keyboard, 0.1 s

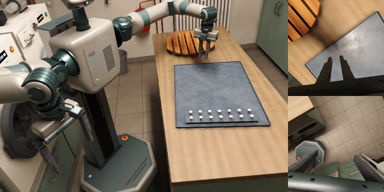R -289 548 463, 0 100 0, -56 0 -83, 128. L 278 698 1259, -7 100 5, 84 8 -54, 28. Base. Camera 791, -7 60 79, 99 12 0

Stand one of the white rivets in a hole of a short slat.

L> a8 r1 s23 e3
